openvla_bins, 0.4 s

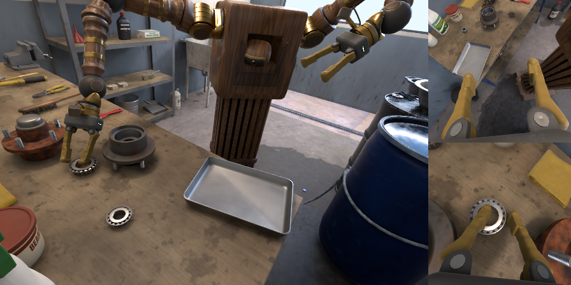R -382 44 584, -13 97 -18, -99 -13 2, 34. L 283 -208 595, -81 52 27, -13 -61 78, 100. Camera 427, 10 -83 -55

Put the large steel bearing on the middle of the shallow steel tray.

127 130 129 128 128 128 86 128 128 128 128 128 128 255
